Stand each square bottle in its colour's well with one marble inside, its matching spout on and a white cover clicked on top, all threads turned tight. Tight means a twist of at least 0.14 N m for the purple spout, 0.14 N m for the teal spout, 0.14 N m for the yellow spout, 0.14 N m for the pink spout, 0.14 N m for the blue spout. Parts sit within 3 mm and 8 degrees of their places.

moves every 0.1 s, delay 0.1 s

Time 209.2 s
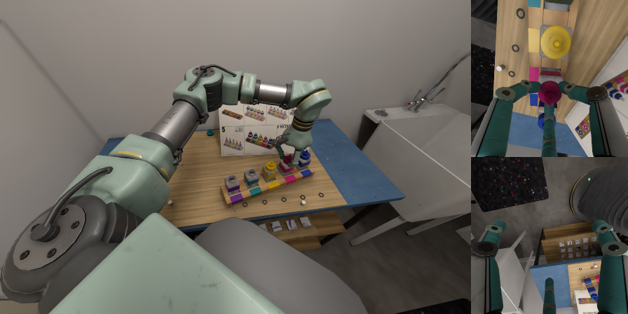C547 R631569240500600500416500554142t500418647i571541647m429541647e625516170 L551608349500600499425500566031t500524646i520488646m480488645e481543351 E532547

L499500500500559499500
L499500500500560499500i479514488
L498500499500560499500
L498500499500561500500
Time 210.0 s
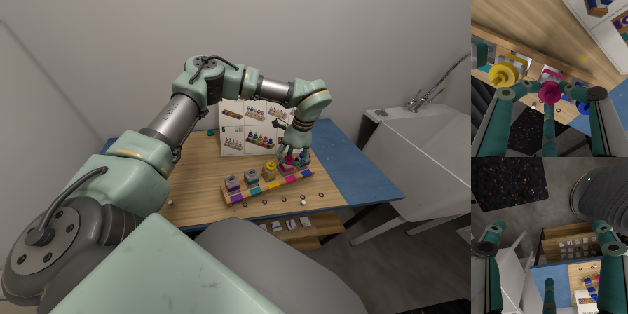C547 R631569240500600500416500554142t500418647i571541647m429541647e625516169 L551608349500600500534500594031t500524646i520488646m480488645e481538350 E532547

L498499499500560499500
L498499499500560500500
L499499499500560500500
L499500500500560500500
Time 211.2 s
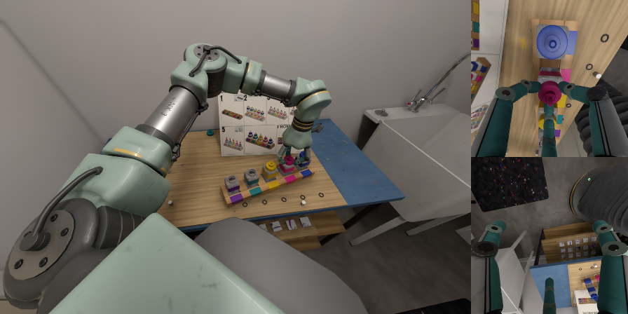C547 R631569240500600500416500554142t500418647i571541647m429541647e625516169 L551609349500600500571500429031t500524646i520488645m480487645e482532348 E532547

L498499499500560500500
L498500499500560500500
L499500499500560500500
L499500500500555500500
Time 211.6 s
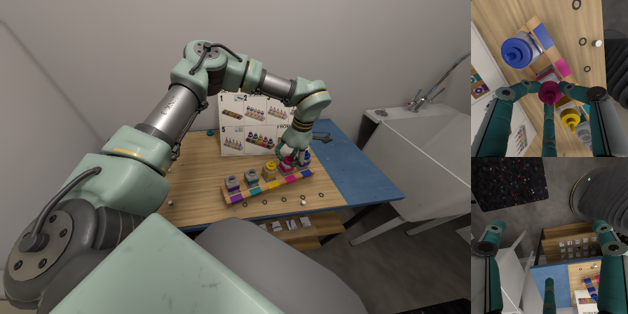C547 R631569240500600500416500554142t500418647i571541647m429541647e625516169 L551609349500600500515500401031t500524646i520488645m480487645e483531348 E532547

L499500500499539500500i480515488m521514488
L498500500499522500500
hold
hold
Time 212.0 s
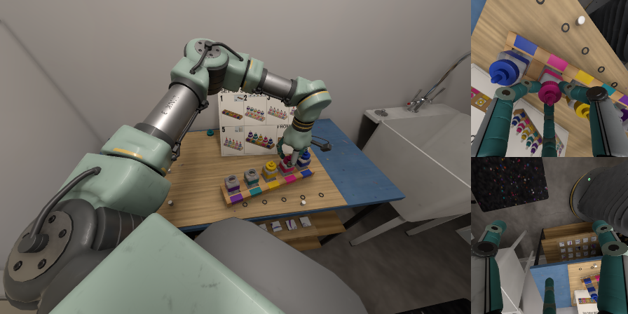C547 R631569240500600500416500554142t500418647i571541647m429541647e625516169 L551609349500600500481499402031t500524646i520489645m480488645e483530348 E532547

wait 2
L499499499500500500500t500488495i486510493m514509493
Lt500497499i497502499m504502499
Lt500501500i501500500m499500500
L498499500t500502500i502499500m498499500
Lt500503500i502499500m498499500
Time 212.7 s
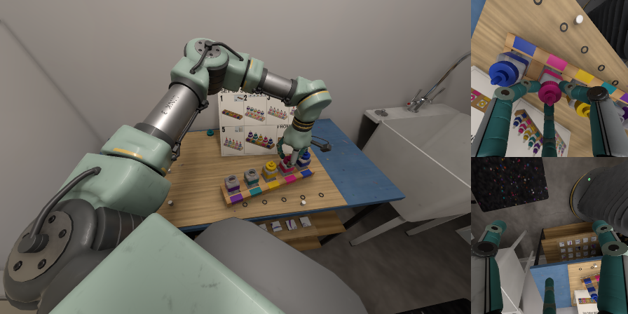C547 R631569240500600500416500554142t500418647i571541647m429541647e625516169 L551609349500600499479499402036t500527646i522487646m478486646e483530348 E532547

hold
hold
Li501499500
L499499499500492500500i502499500m499499500
L499499499500471500500
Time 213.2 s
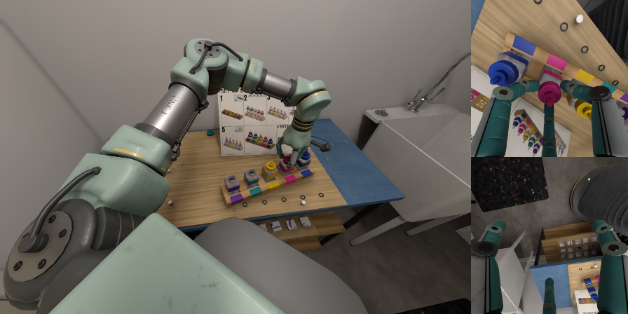C547 R631569240500600500416500554142t500418647i571541647m429541647e625516169 L551609349500600499480499402038t500528646i523487646m477486646e483530348 E532547

L499499499500448500500m499500500
L498499499501430500500m499500500
L498499500501422500500t500501500
L498499499501418500500m499500500
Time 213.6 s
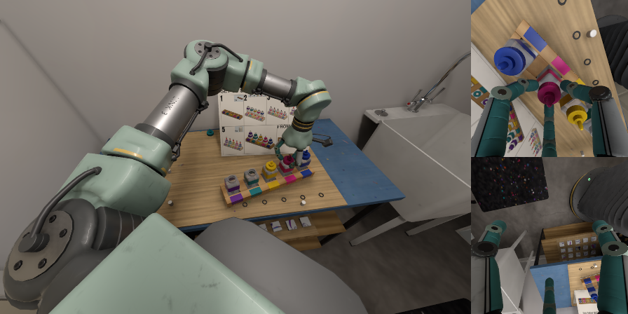C547 R631569240500600500416500554142t500418647i571541647m429541647e625516169 L551609349500600499531500405040t500528646i525486646m476485646e482531348 E532547

L499498499500417500500m498500500
L499498499500417500500i501499501m498500501
L499498500500417500500
L499498500500417500500t500501500
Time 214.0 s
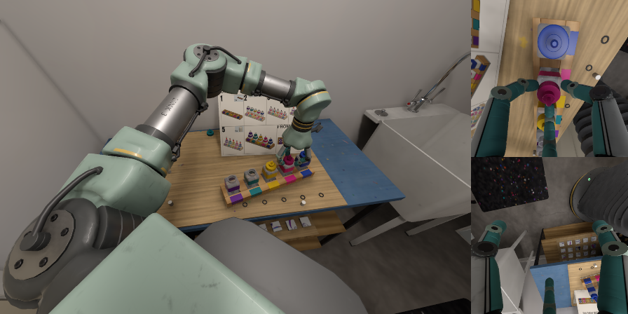C547 R631569240500600500416500554142t500418647i571541647m429541647e625516169 L551609349500600500593500463042t500529646i525485646m474485646e482533349 E532547

L498498500500416500500
L498499499500416500500
L498499499500416501500
L498499499500416501500
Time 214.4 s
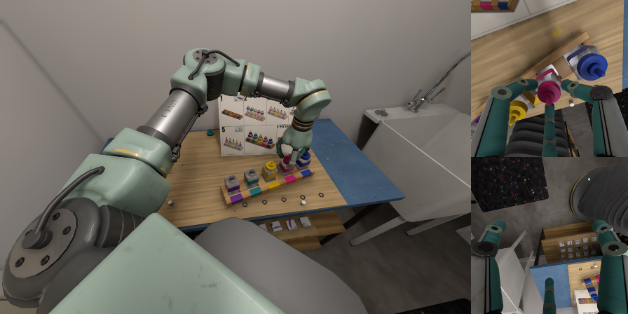C547 R631569240500600500416500554142t500418647i571541647m429541647e625516169 L551608349500600500587500549044t500530646i526485647m474485647e481536349 E532547

L499498500500416501500
L499498500500416500500
L499498500500417500500
L498498500501417500500
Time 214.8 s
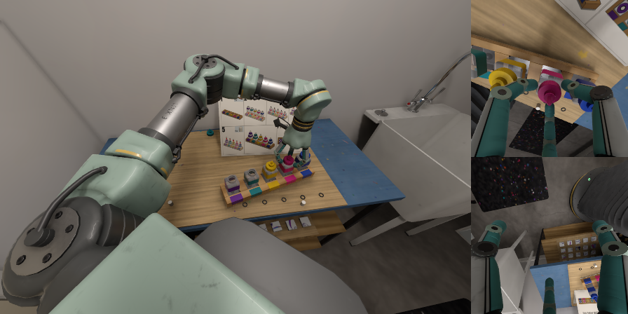C547 R631569240500600500416500554142t500418647i571541647m429541647e625516169 L551608349500600499527501596044t500530646i526485647m474485647e481538350 E532547

L498498499500417500500
L498499499500416501500
L499498499500422500500
L499499499500443500500
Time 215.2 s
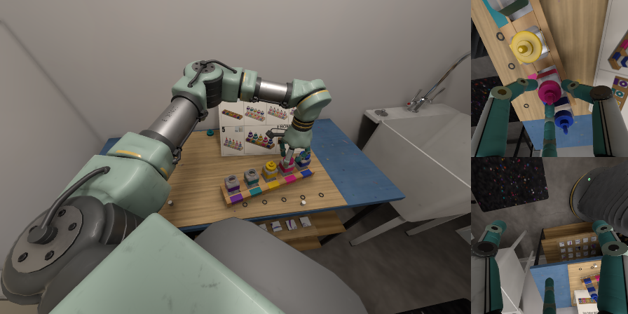C547 R631569240500600500416500554142t500418647i571541647m429541647e625516169 L551608349500600500442500582044t500530646i526485647m474485647e480541351 E532547

hold
L499499500500487500500
hold
hold
